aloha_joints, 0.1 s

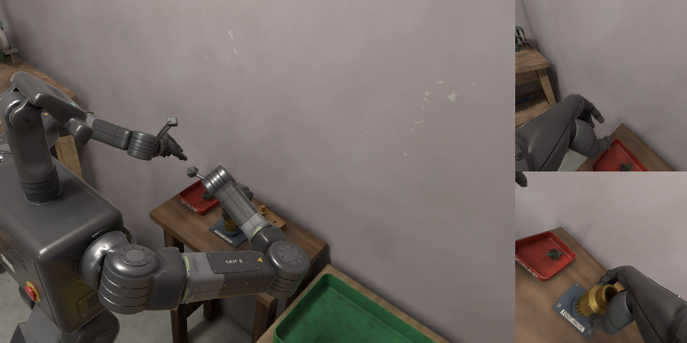R joints 71 31 -81 108 40 -79 68, 485 -58 97, -1 0 -100, 99 16 -1, 49, tips 14 14 124, 24 78 125, 6 78 125, -10 41 57, -22 41 51. L joints 74 44 -82 124 25 -102 150, 502 182 177, 60 -28 -75, -42 -91 0, 15, tips 14 -26 124, 15 -68 126, 7 -43 74, -10 -40 66, -21 -39 60. Torso joints 351. Base. Camera -246 -673 1040, 63 46 -63, 64 -77 8
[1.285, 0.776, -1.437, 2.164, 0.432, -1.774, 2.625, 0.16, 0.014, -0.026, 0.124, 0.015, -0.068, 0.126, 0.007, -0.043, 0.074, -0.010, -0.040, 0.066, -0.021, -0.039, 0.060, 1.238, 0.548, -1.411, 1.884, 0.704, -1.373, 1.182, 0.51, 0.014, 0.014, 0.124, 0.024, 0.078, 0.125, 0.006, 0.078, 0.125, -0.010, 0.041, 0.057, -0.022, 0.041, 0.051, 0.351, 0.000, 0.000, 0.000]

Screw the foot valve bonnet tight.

[1.284, 0.776, -1.438, 2.161, 0.432, -1.772, 2.625, 0.15, 0.015, -0.025, 0.124, 0.015, -0.068, 0.125, 0.007, -0.043, 0.074, -0.010, -0.040, 0.066, -0.021, -0.039, 0.059, 1.221, 0.386, -1.398, 1.805, 0.606, -1.747, 1.621, 0.35, 0.018, 0.049, 0.115, 0.022, 0.060, 0.121, 0.006, 0.061, 0.121, -0.011, 0.042, 0.057, -0.021, 0.041, 0.051, 0.351, 0.000, 0.000, 0.000]
